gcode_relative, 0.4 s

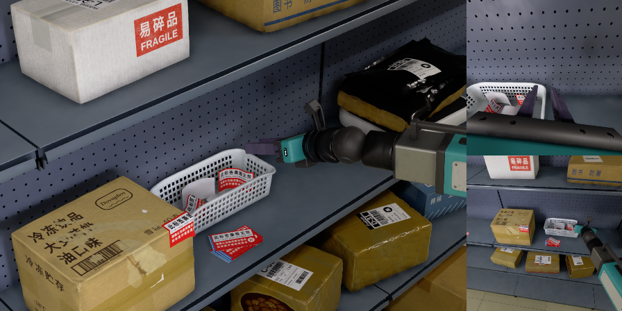R 585 622 96, 72 58 -40, 56 -81 -17, 34. Camera -877 868 1016, 84 -11 -54, -13 -99 -1

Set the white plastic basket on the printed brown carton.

G91 G1 X1.4 Y-1.7 Z-0.2 A0.2 B-0.4 C-0.2 S31.5
